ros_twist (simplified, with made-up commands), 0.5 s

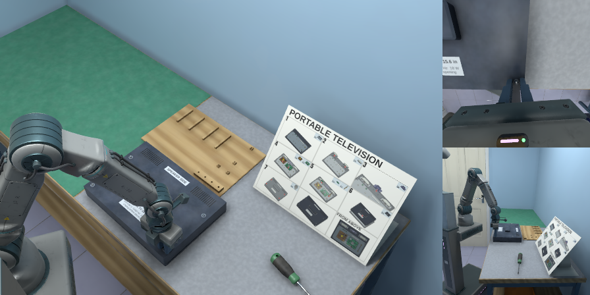R 32 -393 66, 0 1 -100, -81 -59 0, 16. Base. Camera -691 -348 1286, 63 -19 -75, -29 -96 -1

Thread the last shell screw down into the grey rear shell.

twist: {linear: {x: -0.001, y: 0.000, z: 0.000}, angular: {x: 0.00, y: -0.01, z: 2.11}}
gripper: {position: 0.016}
cmd_vel: {linear: {x: 0.000, y: 0.000}, angular: {z: 0.000}}
